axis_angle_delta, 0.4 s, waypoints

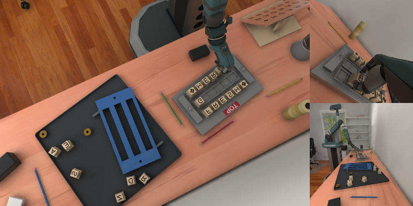R 73 520 819, 8 11 -99, -5 99 11, 12, tips 15 28 124, 15 66 125, 7 43 70. Base. Camera 489 767 1849, -10 -22 -97, -90 44 0

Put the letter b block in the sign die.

position: -0.2 0.1 -0.9; rotation: 0.36 -0.48 0.80 1.9; gripper: 0.0; thumb: 0.0 0.3 -0.1; index: 0.0 -0.3 -0.1; middle: 0.0 0.0 0.0
base: 0.0 0.0 0.0
